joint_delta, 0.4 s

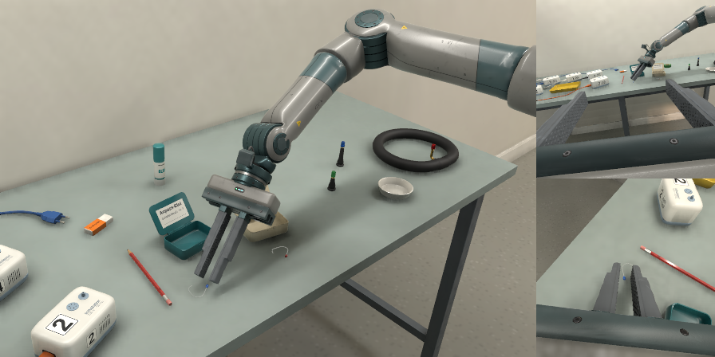R joints -59 93 35 98 -72 19 -24, 612 -580 30, 70 24 -67, 33 -94 0, 18. L joints 47 12 -6 79 101 -92 126, 681 53 232, -6 -100 -7, -100 6 2, 128. Torso joints 631. Camera 1113 44 682, -62 -61 -50, -73 68 6

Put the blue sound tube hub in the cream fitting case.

R487528462485580446440500 L499500500500500500499500 T501
